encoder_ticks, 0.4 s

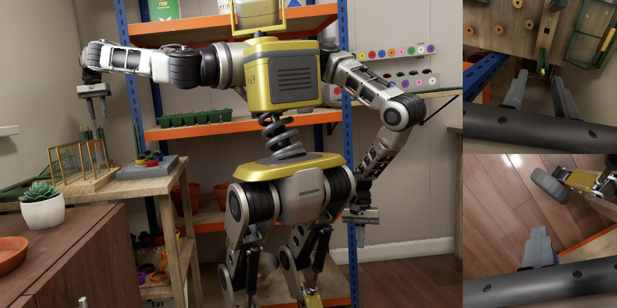R joints -58 10 5 100 -158 48 -150, -24 -271 528, -9 11 -99, 64 77 3, 0. L joints 111 46 -113 42 -74 96 -26, 540 472 1032, -1 -1 -100, 34 94 -1, 35. Torso joints 379. Base. Camera -790 424 1033, 93 -34 -17, -36 -93 -10
1391,2165,2099,3182,251,2597,338,0,3314,2569,760,2521,1205,3143,1749,35,379,0,0,2048

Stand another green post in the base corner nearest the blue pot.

1391,2165,2099,3181,251,2598,338,0,3291,2569,760,2515,1202,3119,1742,35,379,0,0,2048
